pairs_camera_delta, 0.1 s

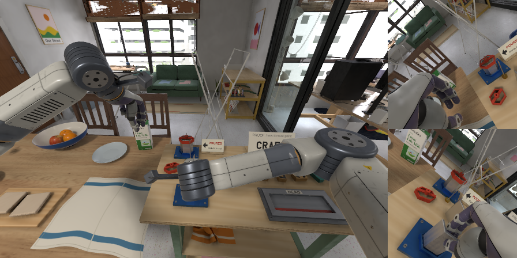R -12 187 498, -1 77 63, 1 -63 77, 0, tips 15 39 124, 24 54 126, 7 53 126, -10 43 56, -22 42 51. L -185 -12 475, 0 85 53, -7 53 -85, 15, tips 15 -32 124, 24 -62 125, 6 -62 126, -10 -40 66, -21 -39 59. Camera 1370, 0 -85 -53

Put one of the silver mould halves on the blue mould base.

R: position x=+0 y=+9 z=+5 rotation rx=+0.1 ry=+0.0 rz=+0.0 thumb thumb_x=+1 thumb_y=+9 thumb_z=-3 index index_x=-1 index_y=-4 index_z=-1 middle middle_x=-1 middle_y=-5 middle_z=-2 ring ring_x=+0 ring_y=+0 ring_z=+0 little little_x=+1 little_y=+0 little_z=+0 | L: position x=+0 y=+0 z=+0 grip=+1 thumb thumb_x=+0 thumb_y=+0 thumb_z=+0 index index_x=+0 index_y=+0 index_z=+0 middle middle_x=+0 middle_y=+0 middle_z=+0 ring ring_x=+0 ring_y=+0 ring_z=+0 little little_x=+0 little_y=+0 little_z=+0
